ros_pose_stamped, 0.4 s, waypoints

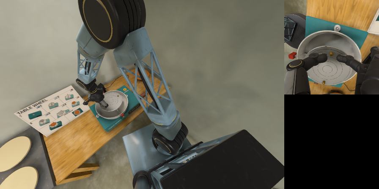R 506 321 929, -5 -1 -100, 86 50 -5, 25, tips 0 -24 157, 30 119 162, 0 24 160, -30 119 161. Camera 7 174 1626, 54 -23 -81, -40 -92 0
pose: {position: {x: 0.5065, y: 0.3213, z: 0.9287}, orientation: {x: -0.498, y: -0.867, z: 0.018, w: 0.020}}
gripper: {position: 0.0252}
thumb: {thumb_x: 0.0000, thumb_y: -0.0242, thumb_z: 0.1573}
index: {index_x: 0.0303, index_y: 0.1186, index_z: 0.1615}
middle: {middle_x: 0.0000, middle_y: 0.0243, middle_z: 0.1601}
ring: {ring_x: -0.0303, ring_y: 0.1188, ring_z: 0.1615}

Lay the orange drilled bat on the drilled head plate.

pose: {position: {x: 0.5065, y: 0.3216, z: 0.9541}, orientation: {x: -0.498, y: -0.867, z: 0.018, w: 0.020}}
gripper: {position: 0.0225}
thumb: {thumb_x: 0.0000, thumb_y: -0.0238, thumb_z: 0.1575}
index: {index_x: 0.0303, index_y: 0.1236, index_z: 0.1575}
middle: {middle_x: 0.0000, middle_y: 0.0219, middle_z: 0.1604}
ring: {ring_x: -0.0303, ring_y: 0.1248, ring_z: 0.1575}
